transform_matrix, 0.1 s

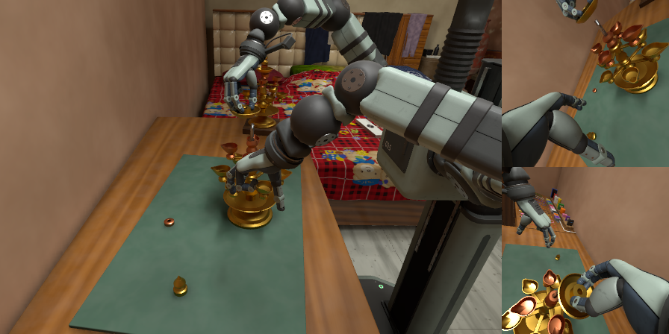R 507 -6 306, -18 23 -96, 83 55 -2, 18, tips 12 23 104, 20 54 105, 5 55 105, -8 36 47. L 483 221 213, 0 0 -100, -83 56 0, 81, tips 12 10 103, 20 -89 104, 5 -90 105, -8 -34 55. Base. Camera 508 693 547, -2 -87 -50, -100 1 2
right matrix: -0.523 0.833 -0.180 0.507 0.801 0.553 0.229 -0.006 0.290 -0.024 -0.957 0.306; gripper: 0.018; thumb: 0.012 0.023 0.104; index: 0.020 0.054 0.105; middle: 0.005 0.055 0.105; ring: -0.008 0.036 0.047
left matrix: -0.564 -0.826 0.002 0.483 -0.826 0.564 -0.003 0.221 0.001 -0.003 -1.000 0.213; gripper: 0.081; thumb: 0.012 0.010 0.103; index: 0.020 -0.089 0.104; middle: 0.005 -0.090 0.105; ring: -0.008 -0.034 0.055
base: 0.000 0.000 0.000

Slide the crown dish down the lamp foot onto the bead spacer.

right matrix: -0.524 0.833 -0.180 0.494 0.801 0.553 0.229 0.013 0.290 -0.024 -0.957 0.304; gripper: 0.004; thumb: 0.012 0.035 0.101; index: 0.019 0.049 0.104; middle: 0.005 0.048 0.103; ring: -0.008 0.035 0.047
left matrix: -0.564 -0.826 0.002 0.482 -0.826 0.564 -0.004 0.221 0.002 -0.004 -1.000 0.213; thumb: 0.012 0.009 0.103; index: 0.019 -0.089 0.104
